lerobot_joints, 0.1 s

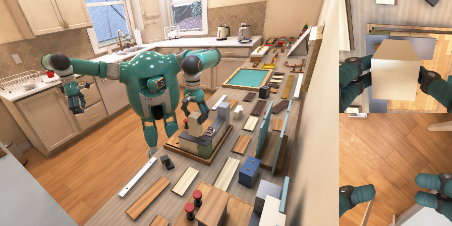R joints 123 93 -95 104 -65 96 -146, 403 -362 278, 0 1 -100, 100 2 0, 43, tips 0 -31 130, 12 29 131, -12 29 131. L joints 104 42 -72 60 -82 99 -94, 581 144 217, 0 -1 -100, -71 -70 0, 41, tips 0 29 145, 12 -30 147, -12 -29 146. Torso joints 478. Base. Camera 1206 -22 639, -86 8 -51, 17 98 -13
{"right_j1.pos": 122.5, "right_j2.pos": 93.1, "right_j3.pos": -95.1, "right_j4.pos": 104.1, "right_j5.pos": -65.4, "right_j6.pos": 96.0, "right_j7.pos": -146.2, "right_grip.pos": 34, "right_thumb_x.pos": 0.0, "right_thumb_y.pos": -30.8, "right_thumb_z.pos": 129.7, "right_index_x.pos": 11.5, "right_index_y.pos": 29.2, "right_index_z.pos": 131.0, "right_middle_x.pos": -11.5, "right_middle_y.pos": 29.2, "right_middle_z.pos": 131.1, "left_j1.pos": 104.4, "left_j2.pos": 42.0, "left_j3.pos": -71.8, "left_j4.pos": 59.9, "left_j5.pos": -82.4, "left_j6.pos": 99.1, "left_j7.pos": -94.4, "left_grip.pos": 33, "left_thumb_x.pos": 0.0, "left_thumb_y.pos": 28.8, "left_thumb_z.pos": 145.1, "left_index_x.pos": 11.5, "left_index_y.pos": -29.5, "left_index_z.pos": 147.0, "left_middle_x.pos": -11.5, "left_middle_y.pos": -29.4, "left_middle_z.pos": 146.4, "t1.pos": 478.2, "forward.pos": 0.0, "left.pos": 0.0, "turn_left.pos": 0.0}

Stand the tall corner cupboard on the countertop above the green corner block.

{"right_j1.pos": 122.5, "right_j2.pos": 93.1, "right_j3.pos": -95.1, "right_j4.pos": 104.1, "right_j5.pos": -65.4, "right_j6.pos": 96.0, "right_j7.pos": -146.2, "right_grip.pos": 34, "right_thumb_x.pos": 0.0, "right_thumb_y.pos": -30.4, "right_thumb_z.pos": 129.7, "right_index_x.pos": 11.5, "right_index_y.pos": 29.3, "right_index_z.pos": 130.9, "right_middle_x.pos": -11.5, "right_middle_y.pos": 29.2, "right_middle_z.pos": 131.0, "left_j1.pos": 104.4, "left_j2.pos": 41.6, "left_j3.pos": -72.1, "left_j4.pos": 56.5, "left_j5.pos": -82.8, "left_j6.pos": 99.3, "left_j7.pos": -97.4, "left_grip.pos": 20, "left_thumb_x.pos": 0.0, "left_thumb_y.pos": 17.3, "left_thumb_z.pos": 142.1, "left_index_x.pos": 11.5, "left_index_y.pos": -20.8, "left_index_z.pos": 145.1, "left_middle_x.pos": -11.5, "left_middle_y.pos": -20.4, "left_middle_z.pos": 144.4, "t1.pos": 478.2, "forward.pos": 0.0, "left.pos": 0.0, "turn_left.pos": 0.0}
